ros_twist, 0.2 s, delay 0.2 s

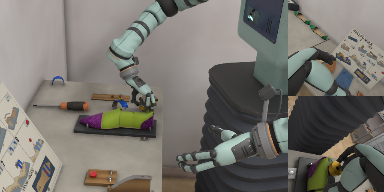R 329 -198 81, 0 1 -100, -58 81 0, 20, tips 13 17 91, 14 62 92, 5 36 62. L 352 343 313, 40 -84 -37, -80 -51 31, 81, tips 13 10 103, 18 -89 104, 3 -89 105. Base. Camera 624 959 769, -22 -85 -47, -97 23 5

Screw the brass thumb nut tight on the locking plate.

right_twist: {linear: {x: 0.000, y: 0.000, z: 0.000}, angular: {x: -0.01, y: -0.02, z: 1.91}}
right_gripper: {position: 0.020}
right_thumb: {thumb_x: 0.000, thumb_y: 0.000, thumb_z: 0.000}
right_index: {index_x: 0.000, index_y: 0.000, index_z: 0.000}
right_middle: {middle_x: 0.000, middle_y: 0.000, middle_z: 0.000}
left_twist: {linear: {x: 0.000, y: 0.000, z: 0.000}, angular: {x: 0.00, y: 0.00, z: 0.00}}
left_gripper: {position: 0.081}
left_thumb: {thumb_x: 0.000, thumb_y: 0.000, thumb_z: 0.000}
left_index: {index_x: 0.000, index_y: 0.000, index_z: 0.000}
left_middle: {middle_x: 0.000, middle_y: 0.000, middle_z: 0.000}
cmd_vel: {linear: {x: 0.000, y: 0.000}, angular: {z: 0.00}}
